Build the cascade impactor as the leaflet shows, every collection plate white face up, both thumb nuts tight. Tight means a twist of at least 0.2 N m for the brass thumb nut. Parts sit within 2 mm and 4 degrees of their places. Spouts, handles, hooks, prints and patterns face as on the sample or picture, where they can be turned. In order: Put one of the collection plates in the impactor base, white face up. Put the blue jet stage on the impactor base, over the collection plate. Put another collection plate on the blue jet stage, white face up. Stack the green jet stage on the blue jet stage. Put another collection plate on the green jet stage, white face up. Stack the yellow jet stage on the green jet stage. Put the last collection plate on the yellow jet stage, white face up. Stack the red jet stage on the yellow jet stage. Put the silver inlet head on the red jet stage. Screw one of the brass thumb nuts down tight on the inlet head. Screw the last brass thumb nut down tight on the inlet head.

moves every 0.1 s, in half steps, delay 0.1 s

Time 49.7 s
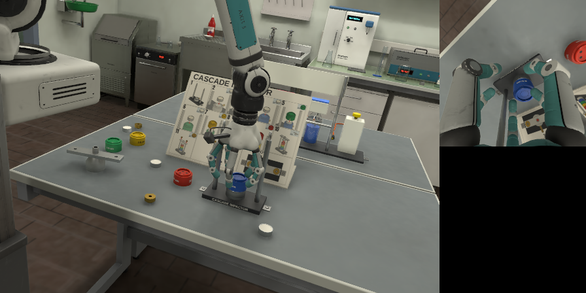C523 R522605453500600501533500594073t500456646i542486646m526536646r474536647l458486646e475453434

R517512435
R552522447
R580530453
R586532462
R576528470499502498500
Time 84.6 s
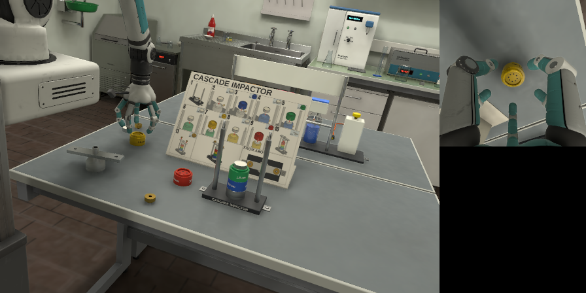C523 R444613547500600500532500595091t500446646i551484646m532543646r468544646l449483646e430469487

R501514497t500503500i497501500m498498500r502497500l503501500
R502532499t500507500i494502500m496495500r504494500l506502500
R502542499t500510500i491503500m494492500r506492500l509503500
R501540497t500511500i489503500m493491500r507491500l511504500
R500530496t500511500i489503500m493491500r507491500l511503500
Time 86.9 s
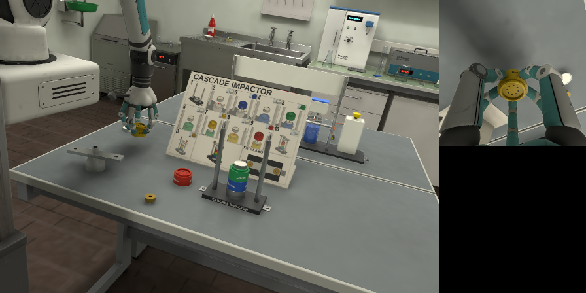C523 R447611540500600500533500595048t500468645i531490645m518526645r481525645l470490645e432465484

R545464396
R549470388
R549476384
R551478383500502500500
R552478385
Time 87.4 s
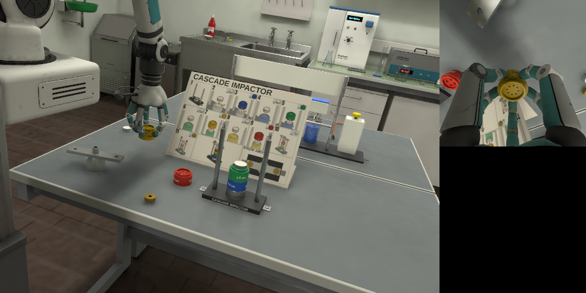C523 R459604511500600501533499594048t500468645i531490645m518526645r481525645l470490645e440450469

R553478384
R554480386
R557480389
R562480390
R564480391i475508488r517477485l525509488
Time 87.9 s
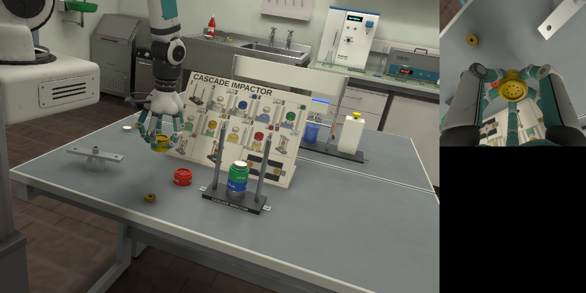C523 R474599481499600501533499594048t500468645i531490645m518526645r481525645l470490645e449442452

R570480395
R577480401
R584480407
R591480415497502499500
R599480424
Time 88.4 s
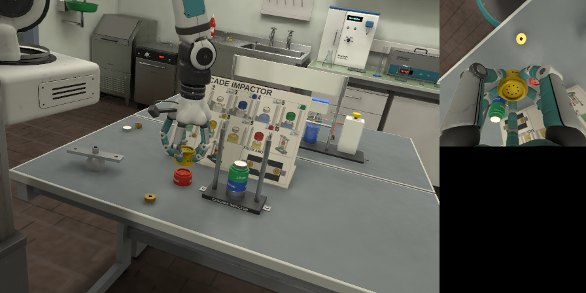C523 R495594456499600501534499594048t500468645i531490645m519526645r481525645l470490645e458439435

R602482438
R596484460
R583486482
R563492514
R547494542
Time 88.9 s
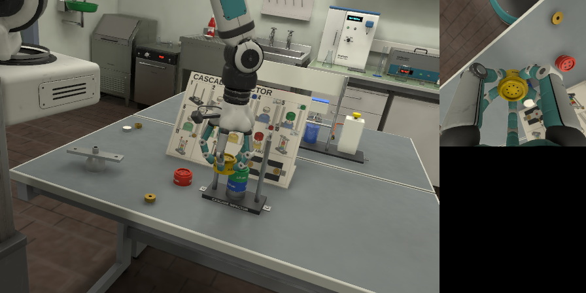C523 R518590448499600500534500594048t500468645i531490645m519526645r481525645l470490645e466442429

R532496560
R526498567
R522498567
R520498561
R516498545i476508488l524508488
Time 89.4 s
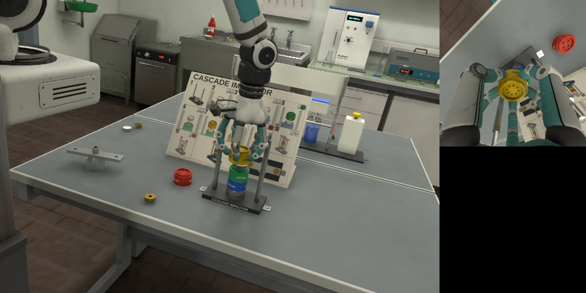C523 R526590465500600499534501594048t500468645i531490645m519526645r481525645l470490645e469448437

R510498531
R503496514
hold
R499498498502500499500
hold
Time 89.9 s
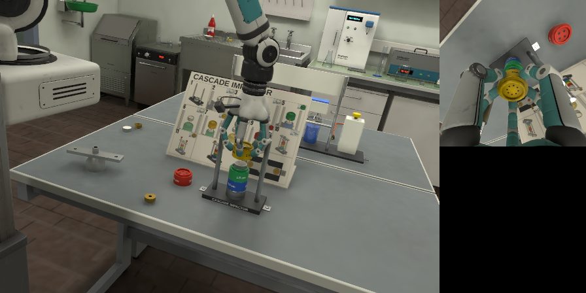C523 R527590469500600500534500594048t500468645i531490645m519526645r481525645l470490645e469449439

hold
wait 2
R496498500
Ri476508489m482477484
hold
hold
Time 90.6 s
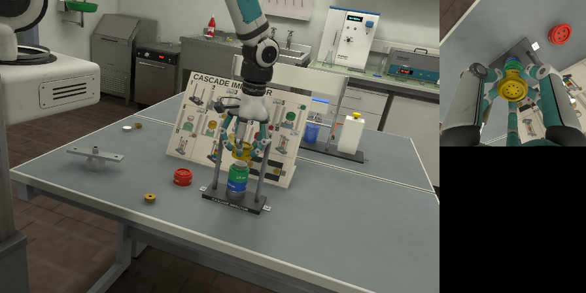C523 R527590469500600500534500594048t500468645i531490645m518526645r481525645l470490645e469449439

R500508500
R501520502
R500528504
R499530503
R499526498
R499518496
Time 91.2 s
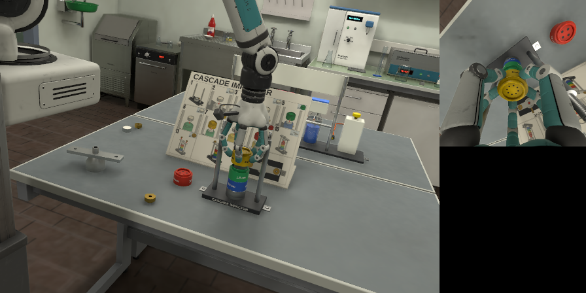C523 R527597470500600500534500594048t500468645i531490645m518526645r481525645l470490645e472454441

R499512498
R497508499
R497504499i477507489m483477484l523508489
hold
hold
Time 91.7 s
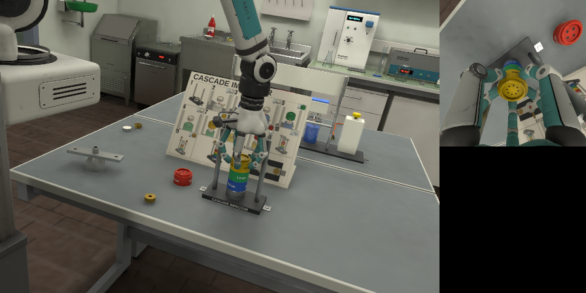C523 R527599470500600500534500594048t500468645i531490645m518526645r481525645l470490645e473455442

R500498500499498498500t500510496i488504496m491488494r509488494l512504496
Rt500501500i500501500m500500501r500499500l501500500
Rt500499500i501500500m500501500r500501500l499500500
hold
Rt500500499m500500499r500500499
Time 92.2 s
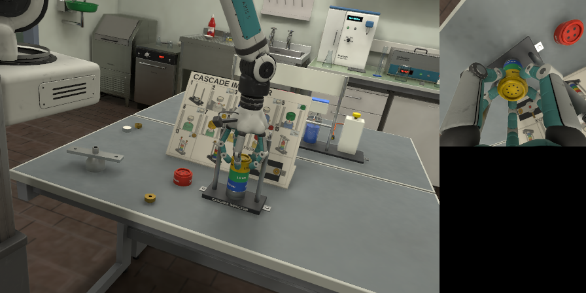C523 R528599470500600500533500594052t500465646i533489646m520528646r480527646l467489646e473455442

Rt500499500i501500500l500500499
Rt500495500i505498500m503504500r497504500l495498500
Rt500492500i508497500m505507500r495507500l492497500
Rt500497501i503499501m503503501r497504501l496499501
R497488499t500497501i504499501m503504501r497504501l496499501
R497474497t500496501i504499501m503504501r497504501l496499501
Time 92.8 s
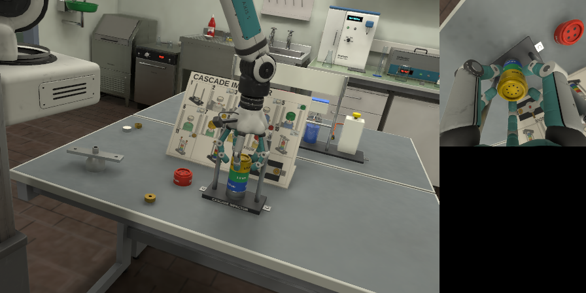C523 R528599470500600500533500594064t500460646i538487646m524532646r476533646l462487646e473454442

R496462489
R491460478l497499500
R482468455
R473480431
R467490416
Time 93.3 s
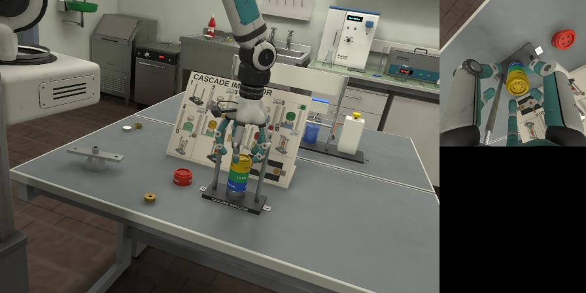C523 R524591461501600500533500594073t500455647i542486647m526536647r474536646l458486647e468446435

R466496413i501500500
R458502433
R445504459499502503500
R426506493498504501500
R407510520500504500500
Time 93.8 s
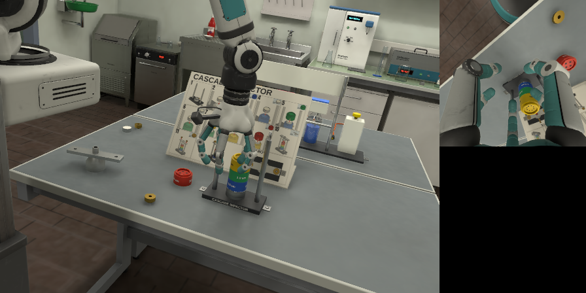C523 R511591447500600500535500594073t500455647i542486647m526536647r474536646l458486647e463441429

R395512545500504500500
R396514563500506500500
R403514575500508500500
R409514585501508502500
R416514593501506502500
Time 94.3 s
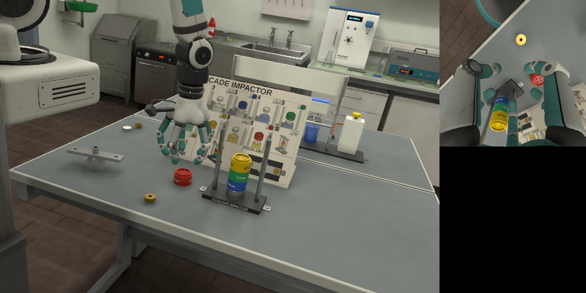C523 R485595464501600500540500592073t500455647i543486647m526536647r474536646l458486647e453438441

R426514600501506502500
R431514604503508501500
R435514607503508501500
R440514610503508501500
R443514613501508502500
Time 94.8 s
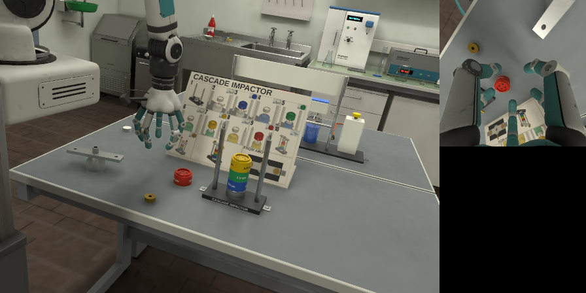C523 R466599492501600500546500589073t500455647i543486647m526536647r474536646l458486647e444443459

R445514612501508502500
R446514614502508499500
R446514614502508499500
R445516612503508501500
R447518611503508501500
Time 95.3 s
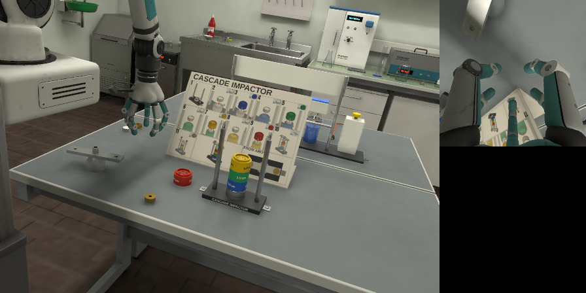C523 R451604523501600499553500585073t500455647i543486647m526536647r474536646l458486647e434453474

R449518610501508502500
R449520610501508502500
R451522610503506501500
R451522605503506501500
R452522603503506501500
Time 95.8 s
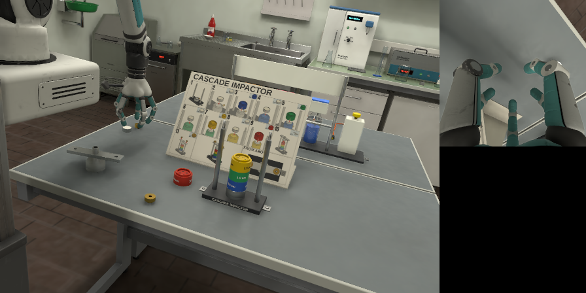C523 R437610553500600499559501581073t500455647i543486647m526536647r474536646l458486647e426469488

R458522590502504499500
R466518571502502499500
R477512550503502501500
R485506534
R494502517
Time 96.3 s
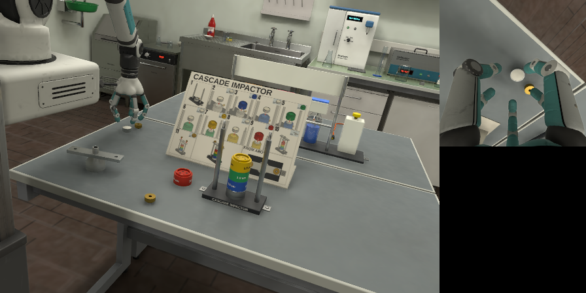C523 R429615571500600500561500579073t500455647i543486647m526536647r474536646l458486647e421484495

R497500503
hold
hold
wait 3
R504496499
hold
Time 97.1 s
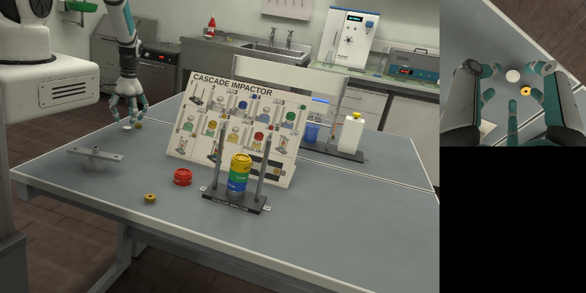C523 R429615572500600500561500579073t500455647i543486647m526536647r474536646l458486647e421485495

R503498497
hold
hold
R501514497t500503500i497501500m499498500r502498500l502501500
R501530497t500506500i494502500m497495500r504496500l505502500
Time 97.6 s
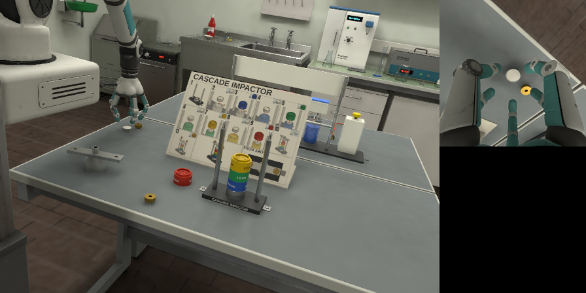C523 R429616572500600500561500579072t500456647i542487647m526536647r474536646l458486647e421486495

R501540497t500509500i491503500m495493500r505493500l509503500
R499538498t500511500i489503500m493491500r506491500l511503500
R499530498t500511500i489503500m493490500r507490500l511504500
R501516497t500511500i488504500m493490500r507490500l511504500
R501506497t500508500i492503500l508503500
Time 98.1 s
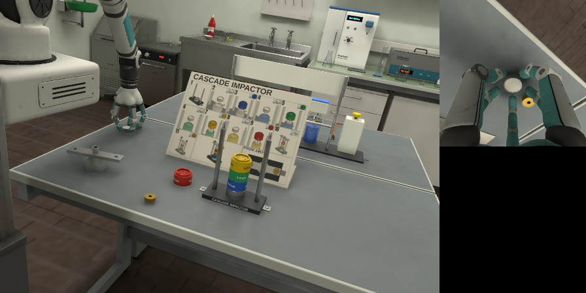C523 R429625572500600500561500579043t500471647i528491647m518524647r482524647l471491647e421493497

Rt500504499i494502498m497496498r503496498l506502498
Rt500501500i498501500m499499500r501499500l501500500
Rt500503500i497501500m498497500r502497500l503501500
Rt500503499i496501499m498497499r502497499l503501499
Rt500507497i490503495m494492496r506492496l510503496
Rt500510495i485505492m491488493r509488493l515504493
Rl514504493
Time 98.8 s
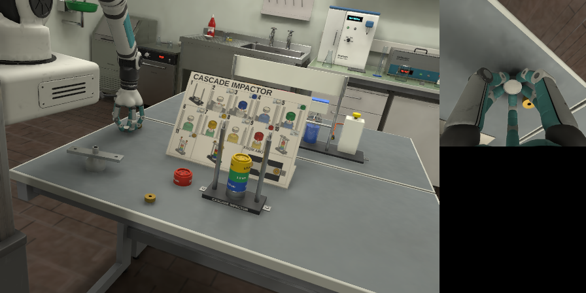C523 R429626572500600500561500579031t500477646i522493646m514519646r486519646l478493646e421493497

hold
Rm493490494
R501494497
R501482497
R502466495
R505448485
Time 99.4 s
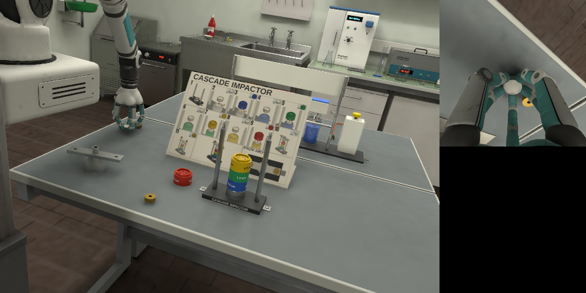C523 R429622572500600500561500579029t500477646i521493646m513518646r486518646l478493646e421490496

R512438471
R527440444500498500500
R541450417497496499500
R550460399498494501500
R556468390500494500500
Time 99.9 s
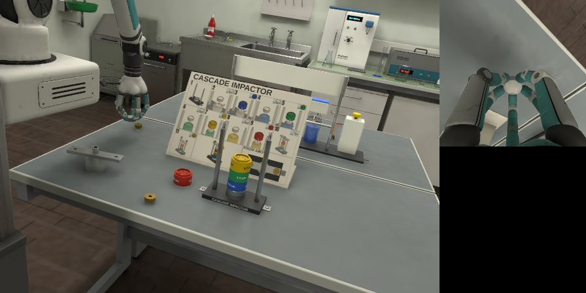C523 R437609555500600500559500581029t500477646i521493646m513518646r486518646l478493646e425470488

R556474386500494500500
R555474384498492501500
R556476386497492499500
R556476386499494498500
R556478386500494500500
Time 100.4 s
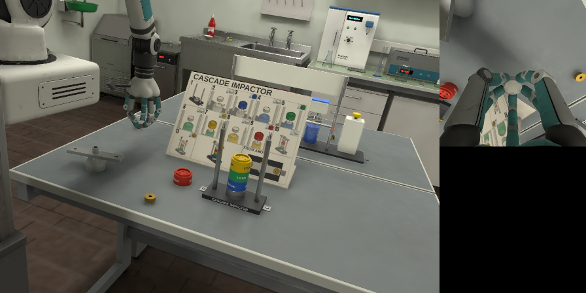C523 R452602525500600500553500585029t500477646i521493646m513518646r486518646l478493646e434453474

R559478387498492501500
R560478386498492501500
R560478386499492498500
R561478388499492498500
R562478390497492499500
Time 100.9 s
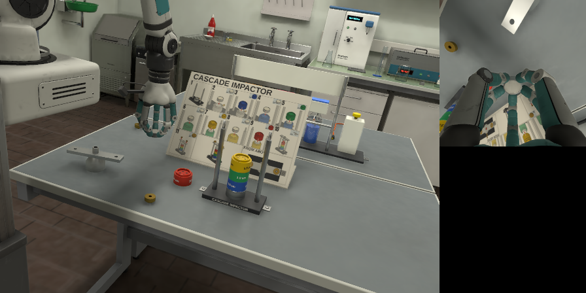C523 R468597495500600501547499588029t500477646i521493646m513518646r486518646l478493646e443442458

R564478391498492501500
R567478392500492500500
R572478394499494498500
R578478398497494499500
R585478404497492499500
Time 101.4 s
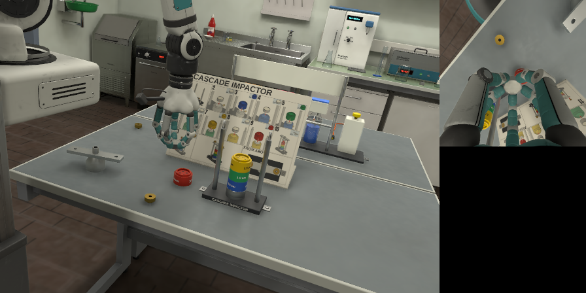C523 R486591466500600501541500591029t500477646i521493646m513518646r486518646l478493646e451437440

R591478410499492498500
R598478421499494498500
R600478433497496499500
R593482453497496499500
R579486477
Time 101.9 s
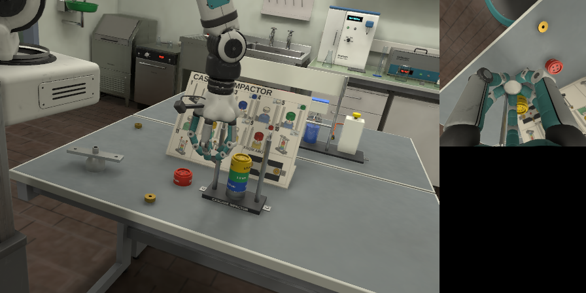C523 R511586447500600500536500593029t500477646i521493646m513518646r486518646l478493646e459438428

R562490510500498500500
R545494538500498500500
R534496560499498498500
R527498569
R523498568i487504494m494489494l512505494
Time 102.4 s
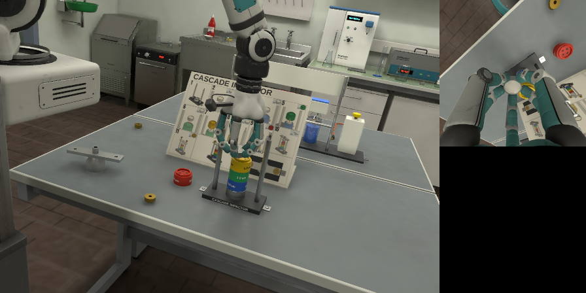C523 R523585457500600500534500594029t500477646i521493646m513518646r486518646l478493646e464443433

R520498563
R516498547
R510498531
R503498514
hold
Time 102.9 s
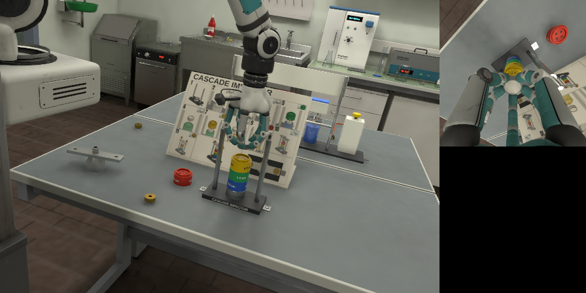C523 R527585469500600500534500594029t500477646i522493646m514518646r487519646l478493646e466446438

hold
hold
Ri487504493m493490494r507489494l513503494
hold
R497498499
R496498500
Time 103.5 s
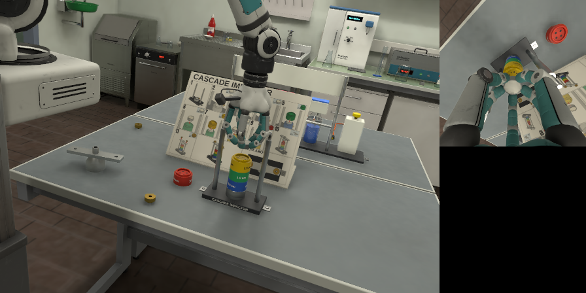C523 R527585469500600500534500594029t500477646i521493646m514518646r486518646l478493646e466446438

hold
hold
hold
R500508500
R503518501
R501524502
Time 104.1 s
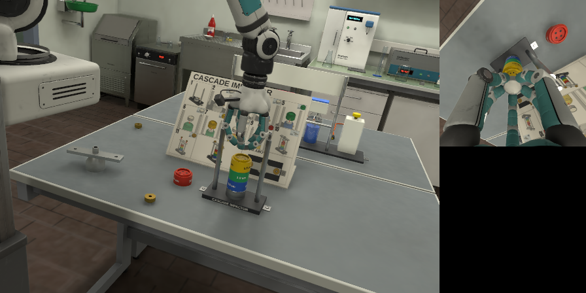C523 R527587469500600500534500594029t500477646i521493646m514518646r486518646l478493646e467447439

R500522500
R499520498500500500500
R499516498
R499512498
R499508498
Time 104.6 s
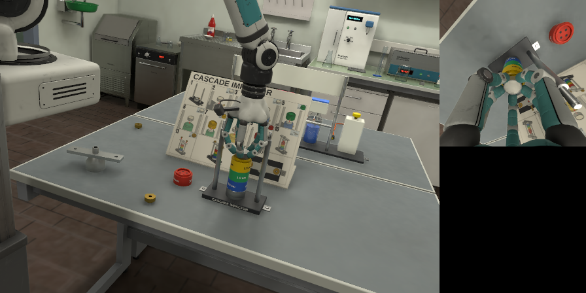C523 R527593469500600500534500594029t500477646i521493646m514518646r486518646l478493646e470451440

R499504498
hold
hold
R498498501t500507496i490504495m495492495r505492495l510503495
R498498501500502500500t500502499i497501499m498497499r502497499l503501499
Rt500499500i501500500m500501500r500501500l499500500
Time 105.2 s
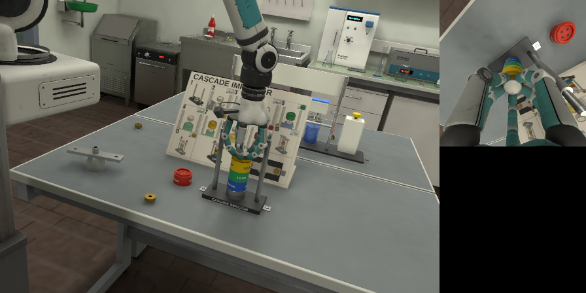C523 R528593470500600500535500594030t500477646i522493646m514518646r486519646l478493646e471451440

hold
Rt500499500m500501500r500501500l499500500
Ri501500500m501500500r499500500
Rt500497500i503499500m502502500r498502500l497499500
Rt500494500i507498500m504505500r496505500l494498500
R497492499t500497500i503499500m502503500r498503500l497499500
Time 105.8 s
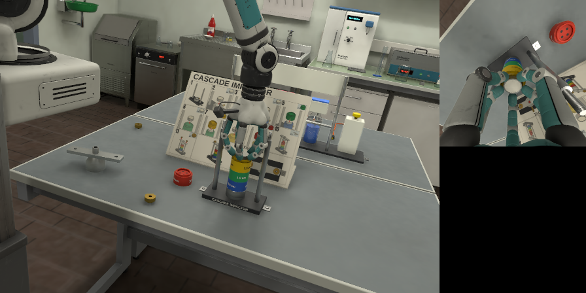C523 R527593470500600500535500594038t500473646i526492646m516521646r484521646l474492646e471451440

R497478497t500495500i505498500m503505500r497505500l495498500
R494468485t500494500i506498500m504506500r496506500l494498500
R487470467t500490500i509497500m506508500r494508500l490497500
R477480442t500489500i511496500m507510500r493510500l489496500
R470490419t500488500i512496500m507510500r493510500l488496500
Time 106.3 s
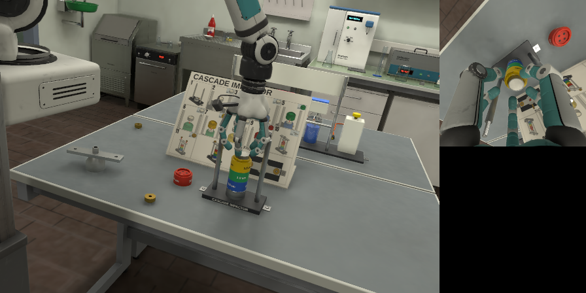C523 R525588463500600500535500594060t500462646i535488646m522530646r478530646l464488646e467446436

R465496411500498500500t500488500i512496500m507510500r493510500l488496500
R460500421500494500500t500488500i512496500m507510500r493510500l488496500
R448508445500490500500
R428520475498484501500
R409532504498478501500
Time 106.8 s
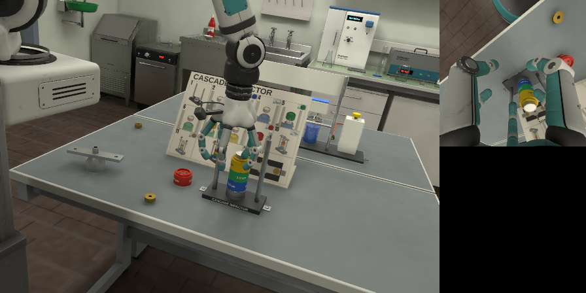C523 R512589446500600500528500596089t500447646i550484646m531542646r469543646l450484646e462440428

R397542532500470500500
R401550558500466500500i501500500
R417554580500464500500
R440556594500464500500
R468554605501466502500
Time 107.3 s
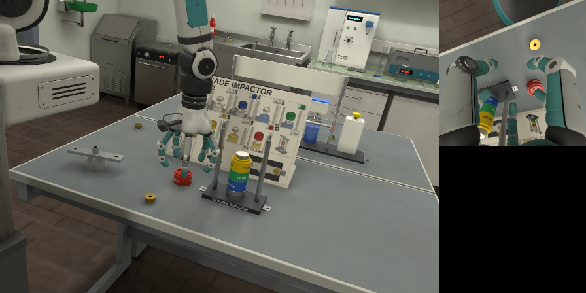C523 R489603463501600499497501600091t500446646i551483646m531543646r469543646l449483646e461444444

R489548603501472502500
R503538589503478501500
R507528566502486499500
R507516545502492499500
R504508526502494499500
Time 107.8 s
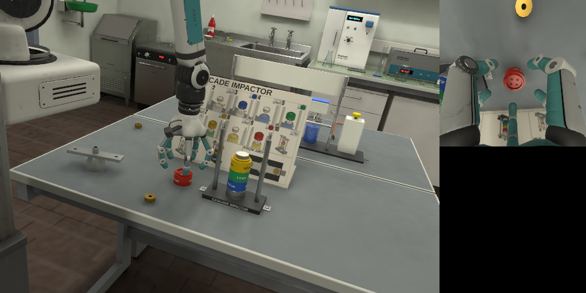C523 R489613484500600499479501598091t500446646i551483646m531543646r469543646l449483646e462455459

hold
hold
hold
hold
R502516499t500501500i499500500m499499500r501499500l501501500
